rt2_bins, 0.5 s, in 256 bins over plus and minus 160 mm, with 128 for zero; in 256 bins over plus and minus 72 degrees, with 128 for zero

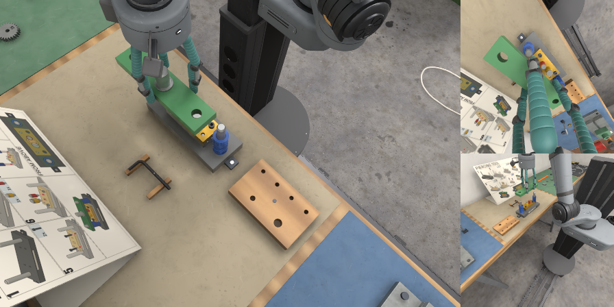R 38 -451 1043, 0 1 -100, -1 100 1, 76. Base. Camera 354 -645 1564, -24 31 -92, 71 70 5

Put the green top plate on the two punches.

0 153 149 123 128 128 127 121 128 128 128
